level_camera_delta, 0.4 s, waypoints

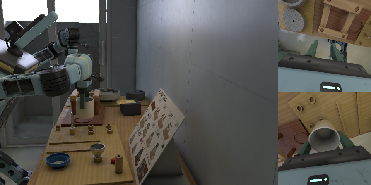R -256 389 1291, -2 100 -2, -4 -2 -100, 83. L -394 277 1675, 0 100 1, 10 1 -99, 44. Base. Camera 1358, 1 24 97, 100 -3 0

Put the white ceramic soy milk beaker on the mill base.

R481504583501492500490 L500500500 B500500500
